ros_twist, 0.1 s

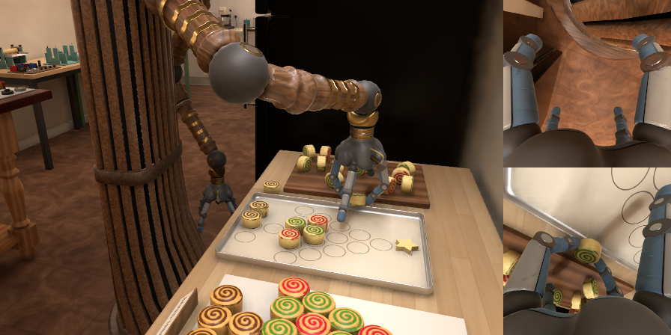R 614 -194 925, 3 8 -100, -95 31 -1, 46, tips 0 -33 178, 136 0 166, 0 33 179, -135 0 166. L 65 298 524, -1 0 -100, -47 -88 0, 195, tips 0 110 179, 110 0 179, 0 -110 179, -110 0 179. Base. Camera 540 -1284 1442, -19 91 -38, 98 20 0

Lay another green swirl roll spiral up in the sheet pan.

right_twist: {linear: {x: -0.043, y: -0.142, z: 0.062}, angular: {x: -0.03, y: 0.01, z: -0.42}}
right_gripper: {position: 0.031}
right_thumb: {thumb_x: 0.000, thumb_y: 0.000, thumb_z: 0.000}
right_index: {index_x: 0.000, index_y: 0.000, index_z: 0.000}
right_middle: {middle_x: 0.000, middle_y: 0.000, middle_z: 0.000}
right_ring: {ring_x: 0.000, ring_y: 0.000, ring_z: 0.000}
left_twist: {linear: {x: 0.000, y: 0.000, z: 0.000}, angular: {x: 0.00, y: 0.00, z: 0.00}}
left_gripper: {position: 0.195}
left_thumb: {thumb_x: 0.000, thumb_y: 0.000, thumb_z: 0.000}
left_index: {index_x: 0.000, index_y: 0.000, index_z: 0.000}
left_middle: {middle_x: 0.000, middle_y: 0.000, middle_z: 0.000}
left_ring: {ring_x: 0.000, ring_y: 0.000, ring_z: 0.000}
cmd_vel: {linear: {x: 0.000, y: 0.000}, angular: {z: 0.00}}
